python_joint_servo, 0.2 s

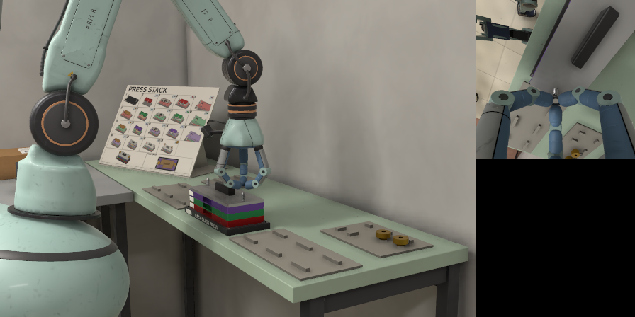R joints 31 5 131 9 36 -15, 274 -174 91, 0 0 -100, 92 -40 0, 10, tips 0 -12 132, 11 7 132, -11 7 132. Torso joints 206. Base. Camera -693 -953 374, 76 62 -17, 63 -78 -2
arm.servo_j([0.544, 0.091, 2.284, 0.165, 0.624, -0.264])
arm.gripper.move(0.010)
arm.move_thumb(0.000, -0.012, 0.132)
arm.move_index(0.011, 0.007, 0.132)
arm.move_middle(-0.011, 0.007, 0.132)
torso.move(0.206)
base.move(0.000, 0.000, 0.000)

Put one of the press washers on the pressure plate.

arm.servo_j([0.541, 0.110, 2.292, 0.170, 0.596, -0.277])
arm.gripper.move(0.000)
arm.move_thumb(0.000, -0.006, 0.128)
arm.move_index(0.002, 0.002, 0.126)
arm.move_middle(-0.003, 0.002, 0.126)
